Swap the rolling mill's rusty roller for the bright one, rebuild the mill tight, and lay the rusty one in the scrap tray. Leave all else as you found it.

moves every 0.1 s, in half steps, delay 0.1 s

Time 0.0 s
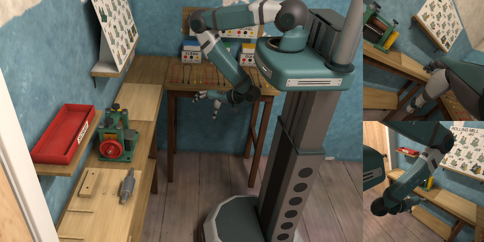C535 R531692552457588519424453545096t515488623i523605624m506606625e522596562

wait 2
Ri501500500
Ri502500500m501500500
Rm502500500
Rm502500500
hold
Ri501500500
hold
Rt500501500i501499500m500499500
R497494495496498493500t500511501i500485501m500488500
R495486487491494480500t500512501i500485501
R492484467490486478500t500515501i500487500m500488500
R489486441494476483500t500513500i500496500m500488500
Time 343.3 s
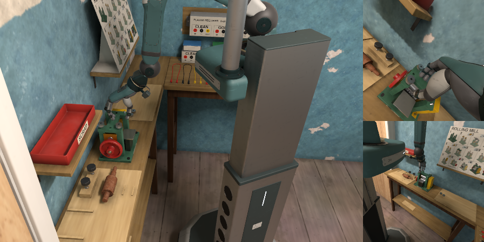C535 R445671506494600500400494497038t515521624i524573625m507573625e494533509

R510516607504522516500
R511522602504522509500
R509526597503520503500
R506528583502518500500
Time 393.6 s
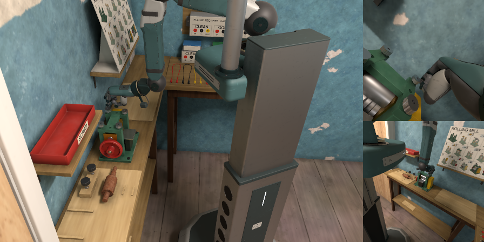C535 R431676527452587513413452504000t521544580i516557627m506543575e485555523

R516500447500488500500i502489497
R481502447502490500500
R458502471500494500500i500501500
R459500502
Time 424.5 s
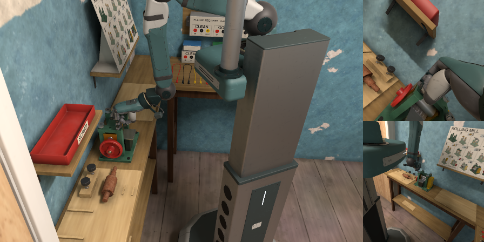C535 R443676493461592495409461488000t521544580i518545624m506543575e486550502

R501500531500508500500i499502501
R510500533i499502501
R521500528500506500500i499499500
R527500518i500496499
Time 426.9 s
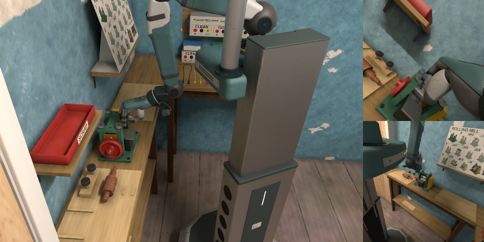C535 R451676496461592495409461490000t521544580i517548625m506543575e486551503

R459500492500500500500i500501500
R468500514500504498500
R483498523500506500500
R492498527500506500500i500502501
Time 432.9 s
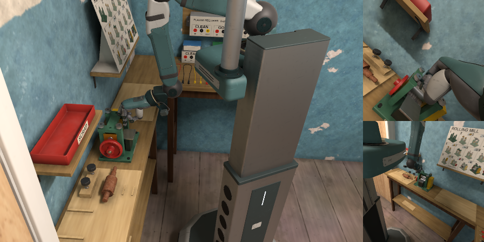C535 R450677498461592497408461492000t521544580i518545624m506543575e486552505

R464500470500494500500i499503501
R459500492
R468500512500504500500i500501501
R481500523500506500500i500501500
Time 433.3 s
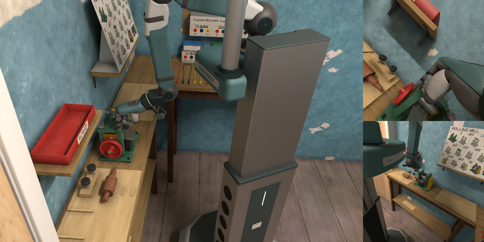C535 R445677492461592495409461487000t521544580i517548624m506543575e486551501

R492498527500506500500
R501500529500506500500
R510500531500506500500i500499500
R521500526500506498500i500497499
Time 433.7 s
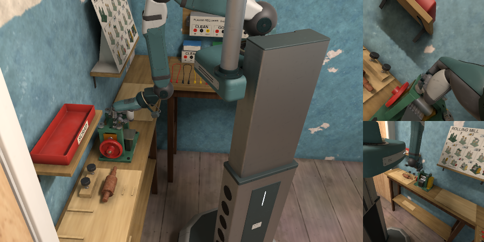C535 R441677496461592497409460491000t521544580i517551625m506543575e486551505

R529500518i500495499
R537500507
R542502496500498500500
R538500472500492500500i501495498
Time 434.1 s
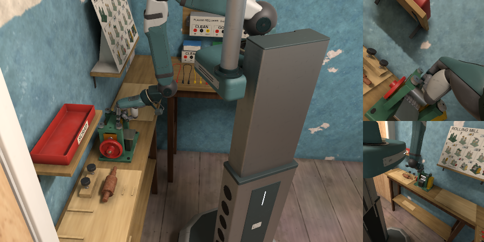C535 R446677501461592497408461494000t521544580i516553626m506543575e486551507

R525500451500488500500i501494498
R491502449500488500500i501495499
R464502464500492500500
R459500492500498500500i500501500
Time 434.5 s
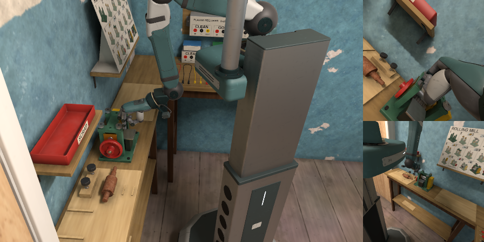C535 R450677493461592495409461488000t521544580i517547624m506543575e486552502

R466498514500504500500
R482498525500506500500i500502501
R492498527500506500500
R501500531500506500500i499502501
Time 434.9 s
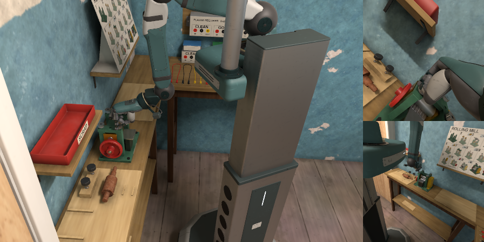C535 R442677494461592496409461489000t521544580i518546624m506543575e486551503

R508500533500506500500
R518500531500506500500
R526500522500504500500i500497499
R536500512i500497499
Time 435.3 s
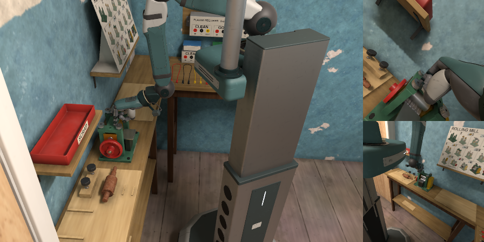C535 R443677500461592497408461493000t521544580i516553626m506543575e486551506

R541502506i500496499
R528500503i501495499
Ri501495499
R502500500i500498499
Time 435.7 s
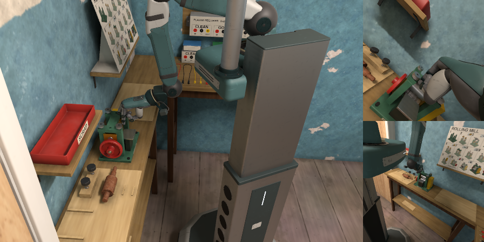C535 R450677501461592498408461494000t521544580i517550625m506543575e485552507

hold
R503500497
R510500473500494500500
R510500450500488500500i500502501
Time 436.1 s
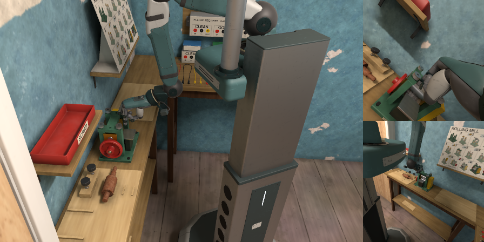C535 R450677501461592498408461494000t521544580i518545624m506543575e485552507

R487500450500488500500
R464500464
R459500492
R466498514500504500500
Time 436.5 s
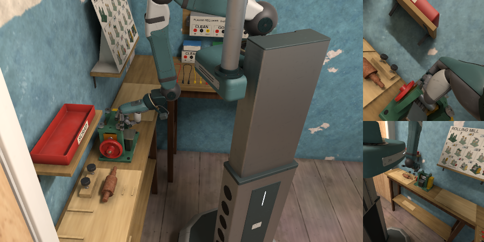C535 R447677491461592495409461487000t521544580i518547624m506543575e486552501

R481498523500506500500
R492500527500506500500
R501500529500506500500
R508500531500506500500
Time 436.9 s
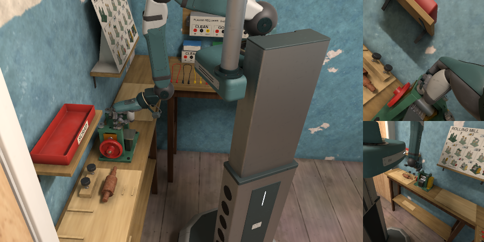C535 R442677495461592496409461490000t521544580i518550625m506543575e486551504

R517500527500506500500
R528500520i500495498
R536500514i500494498
R543502508500502498500
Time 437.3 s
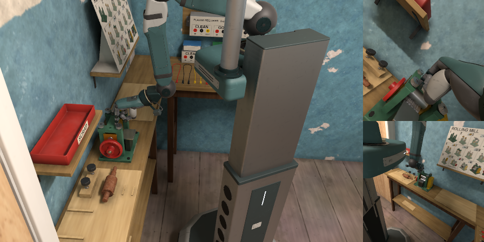C535 R444677501460592498408460494000t521544580i517554626m506543575e486551507

R530502503i500495498
Ri500501500
R502500500
Ri500502501
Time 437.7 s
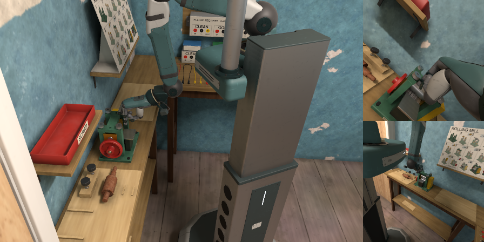C535 R450677501461592498408461495000t521544580i518545623m506543575e485552507

R500496500
R500486502
R500478502i499502501
R502480500
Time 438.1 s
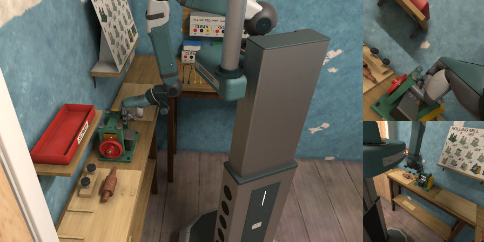C535 R450675501461592498408461495000t521544580i518547624m506543575e486550507

R500484500
R500492500
hold
hold
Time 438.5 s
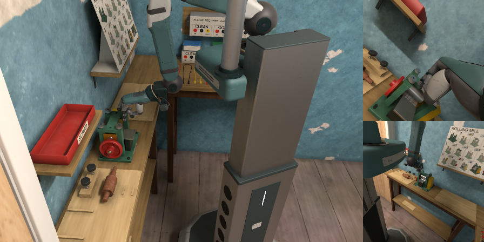C535 R450672501461592498408461495000t521544580i517547624m506543575e487547507

hold
Rt500501507i499510503m500500504
Rt498493527i499525505m499504522
Rt496470542i501543503m498527543
Rt495447535i504543499m499552544
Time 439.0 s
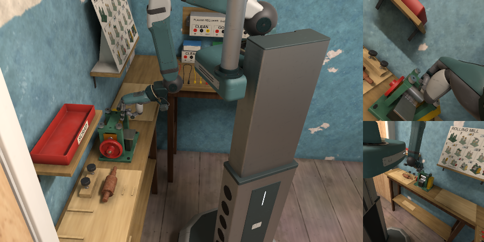C535 R450672501461592498408461495000t520543597i516563628m506544588e487547507

Rt496452518i506535496m500556528
Rt498470502i506522496m502537508
Rt499488498m502519500
hold
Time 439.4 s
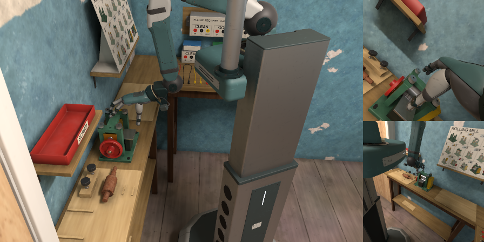C535 R450672501461592498408461495096t515491624i522603625m505601626e487547507

hold
R500498498506496499500t500506501i500493501m500493500
R497498495509492496500t500513501i500485501m500488500
R497498495511492493500t500515501i500486501m500488500
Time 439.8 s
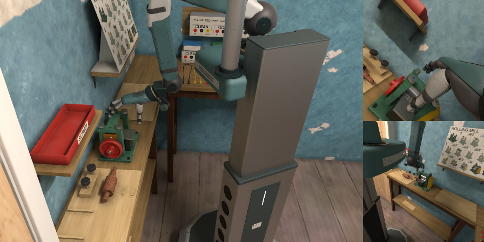C535 R450672501462592499408462492095t515492624i523601625m506602625e487546507

R497498495511492493500t500512500i500489500m500488500
R495500495511490495500t500511500i500489500m500488500
R495500495513490495500t500512500i500489500m500488500
R497498495511490495500t500512500i500489500m500488500
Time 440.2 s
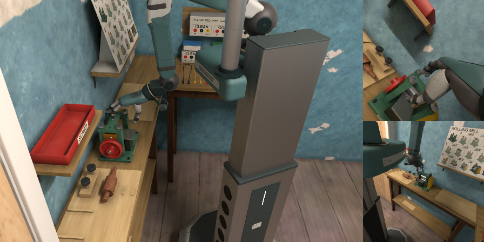C535 R449672500466594505407467482063t515508625i523584626m506587625e489544506

R497498495511490495500t500511500i500489500m500488500
R497498495511490493500t500509500i500495500m500490500
R495498495511490493500t500502500i500495500m500495500
R495500495511490495500t500503500m500497500
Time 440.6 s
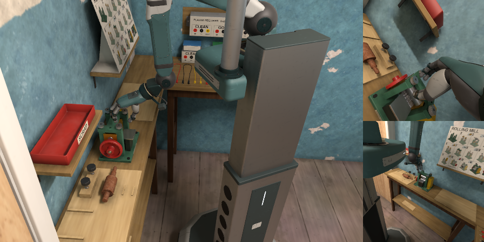C535 R448672499470595511407474473038t515520625i523574626m506573625e490541505

R497500495511490495500t500502499i500497499
R497498495509490494500t501509498i500495499m500495499
R497498495509490494500t500501500i501500500m500499500
R497500495511490495500m500501500
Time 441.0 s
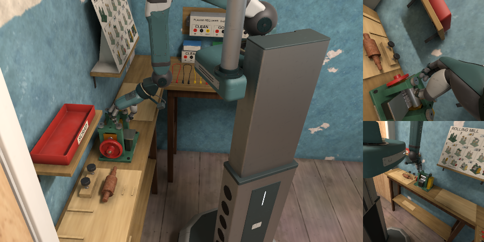C535 R447672498473595517409480464029t516525623i523569625m506570625e491539504

R497500495511490495500
R497500495509490494500i500501500
R497498495509490494500
R497498495511490495500
